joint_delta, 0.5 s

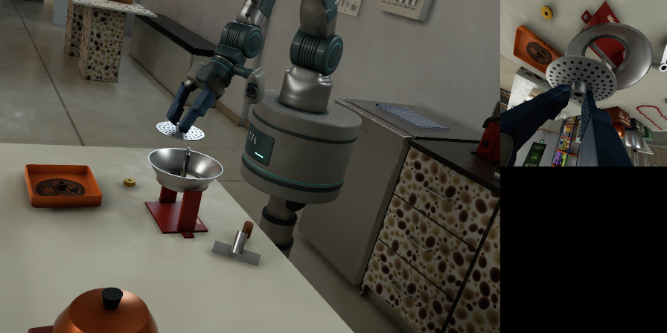R joints -26 26 129 5 -13 -5, 542 241 225, 57 25 -79, -42 91 -1, 22. Torso joints 266. Camera 1035 1236 580, -54 -77 -35, -84 49 22

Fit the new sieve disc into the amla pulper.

R463522488471488529478
